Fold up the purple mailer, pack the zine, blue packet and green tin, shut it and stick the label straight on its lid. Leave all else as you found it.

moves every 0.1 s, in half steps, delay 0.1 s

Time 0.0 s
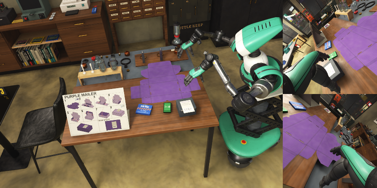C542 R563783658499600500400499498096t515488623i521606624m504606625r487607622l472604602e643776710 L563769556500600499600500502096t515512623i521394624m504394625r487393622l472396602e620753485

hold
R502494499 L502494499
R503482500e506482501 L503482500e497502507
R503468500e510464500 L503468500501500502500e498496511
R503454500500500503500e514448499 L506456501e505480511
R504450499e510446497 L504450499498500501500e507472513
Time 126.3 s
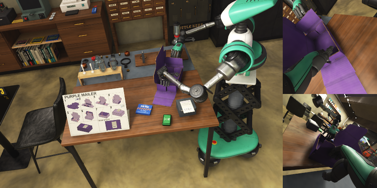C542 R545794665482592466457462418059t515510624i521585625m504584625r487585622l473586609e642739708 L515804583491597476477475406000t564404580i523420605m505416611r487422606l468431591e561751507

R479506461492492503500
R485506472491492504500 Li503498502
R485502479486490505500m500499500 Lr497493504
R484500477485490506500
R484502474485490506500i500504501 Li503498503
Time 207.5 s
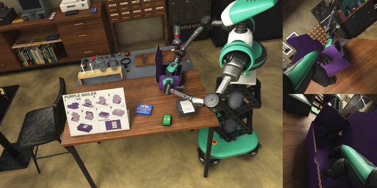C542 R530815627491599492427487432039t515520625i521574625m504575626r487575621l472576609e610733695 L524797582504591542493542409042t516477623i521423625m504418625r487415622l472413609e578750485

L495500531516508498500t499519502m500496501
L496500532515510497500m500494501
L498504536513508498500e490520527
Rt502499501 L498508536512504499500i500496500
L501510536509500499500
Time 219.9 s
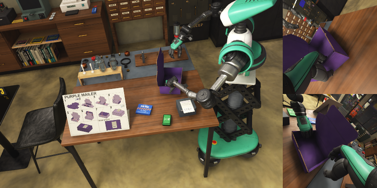C542 R543773649504600497405503468041t515519624i521574625m504575626r487575621l472576609e630713709 L522813584475597504479499402005t514461623i521441625m504440624r488440621l472441609e569747491

R530502599510554476500e530484508 L502500479
R521502571507540483500 L502500489
R509502533504518492500
hold
hold
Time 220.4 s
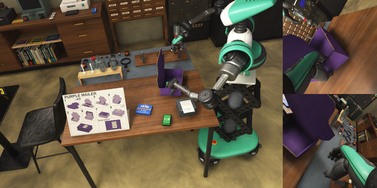C542 R548773666517599498401517500041t515519624i521574625m504575626r487575621l472576609e637710711 L523813580475597504479499402005t514461623i521441625m504440624r488440621l472441609e571745488

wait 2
Lt499492497i500507498m500502500
L500498500t500498500i500502500m500501500l500501500
Lt500501500i500499500m500499500r500499500l500499500
L500496500t500501500i500499500m500498500r500498500l500498500
Lt500501500i500498500m500497500r500497500l500497500
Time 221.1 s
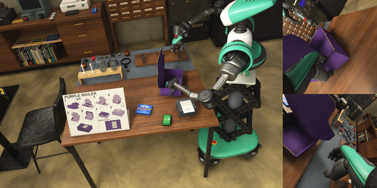C542 R548773666517599499401517500041t515519624i521574625m504575626r487575621l472576609e637710710 L523813580475597504479499402007t515462624i521440626m504440624r488440621l472441609e571745488

L500496500t500502500i500497500m500497500r500497500l500497500
Lt500509500i500493499m500493500r500493500l500492500
Lt500513500i500490499m500490500r500491500l501490500
Li500492500m500493501l501491500
Lt500507501m500497501l500494500
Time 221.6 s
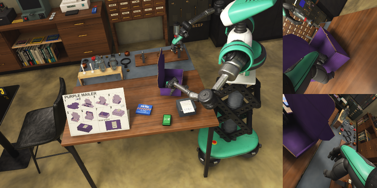C542 R548773666517599499401517500041t515519624i521574625m504575626r487575621l472576609e637710710 L523812580475597504479499402023t514471624i521433625m504432624r488432621l472432609e571745487

hold
hold
R504460502501502502500 L500470500499498488500r499500500
R506420505502506503500 L497440500496494478500t501500500
R507400507502506503500 L496418501495490469500
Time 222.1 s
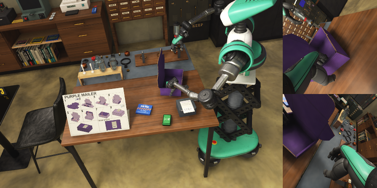C542 R548770666517599499401517501041t515519624i521574625m504575626r487575621l472576609e638710711 L523811580478597504479499402034t514478625i521428625m504429625r488428621l472427609e571744488

R509402506501506502500 L496414501495486466500
R509402506501506502500 L496404498497484475500
R510404507502506503500e513470498 L497398495498484487500
R520408515505512506500 L500394493499484496500
R533416525507522513500 L500392493500484500500e498460484
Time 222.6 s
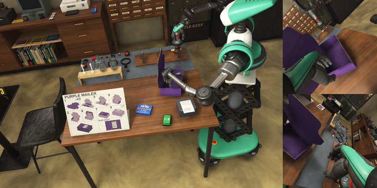C542 R550745668513599500401513507041t515519624i521574625m504575626r487575621l472576609e641703711 L523787580499600500491500400034t515478625i521428625m504429625r487429621l472427609e567738488

R551444540508534519500 L500390493500482500500e499458486
R559474548511540522500 L501390494500482500500e497464492
R543494536508528514500 L501392494500484500500e495468496
R518500514 L498394494500482500500
L496402488498472501500
